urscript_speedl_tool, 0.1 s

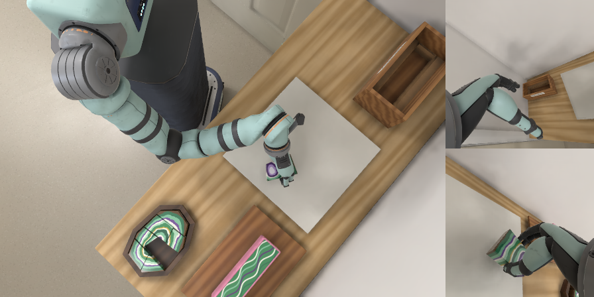R 156 961 83, 0 100 0, 32 0 -95, 48, tips 13 9 104, 18 70 105, 3 69 105. L 211 542 401, 0 100 0, -98 0 21, 81, tips 13 10 103, 18 -89 104, 3 -90 105. Base. Camera 1041, -1 99 14, 100 1 0

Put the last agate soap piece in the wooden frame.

speedl(in_tool([-0.014, 0.011, -0.039, 0.01, 0.00, 0.04]), a=5) # right
rq_move(150) # right
set_thumb([0.000, 0.000, 0.000]) # right
set_index([0.000, 0.000, 0.000]) # right
set_middle([0.000, 0.000, 0.000]) # right
speedl(in_tool([0.000, 0.000, 0.000, 0.00, 0.00, 0.00]), a=5) # left
rq_move(0) # left
set_thumb([0.000, 0.000, 0.000]) # left
set_index([0.000, 0.000, 0.000]) # left
set_middle([0.000, 0.000, 0.000]) # left
set_base([0.000, 0.000, 0.00])
